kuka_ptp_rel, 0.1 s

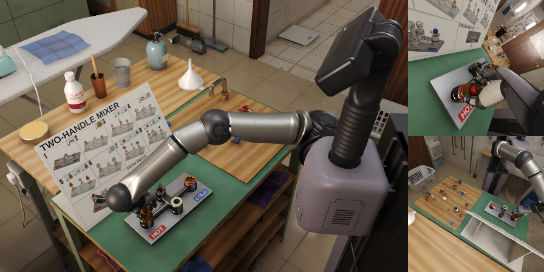R joints 106 -8 33 52 127 93 -27, 542 -54 73, 0 0 -100, -38 -93 0, 23, tips 12 20 104, 20 55 105, 6 56 106, -8 36 47. Torso joints 748. Base. Camera 302 625 1000, 7 -74 -67, -100 -9 -1

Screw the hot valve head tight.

PTP_REL {A1 -0.01, A2 -0.02, A3 -0.01, A4 0.01, A5 -0.21, A6 -0.08, A7 -0.54}
GRIP(25.4)
SET_thumb({thumb_x -0.5, thumb_y -3.1, thumb_z 0.1})
SET_index({index_x 0.1, index_y 2.4, index_z 0.0})
SET_middle({middle_x 0.0, middle_y 2.3, middle_z 0.2})
